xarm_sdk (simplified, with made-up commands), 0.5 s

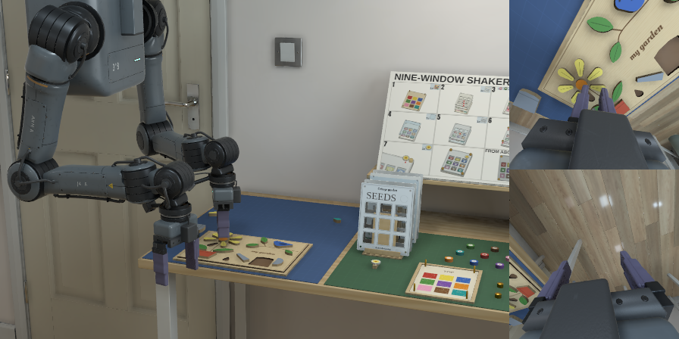R 300 -281 65, 0 0 -100, -34 -94 0, 94. L 313 41 47, 0 0 -100, 33 -94 0, 22. Base. Camera 835 -1777 720, -23 94 -26, 97 23 0
right.set_servo_cartesian([300.3, -280.6, 64.6, -179.8, 0.1, -19.7])
right.set_gripper_position(850)
left.set_servo_cartesian([313.4, 40.9, 46.7, 179.8, -0.2, 19.1])
left.set_gripper_position(199)
base.move(0.0, 0.0, 0.0)

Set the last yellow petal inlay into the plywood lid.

right.set_servo_cartesian([300.1, -280.3, 64.7, -179.8, 0.1, -19.7])
left.set_servo_cartesian([266.4, 179.9, 48.2, 179.9, 0.1, 21.5])
left.set_gripper_position(271)
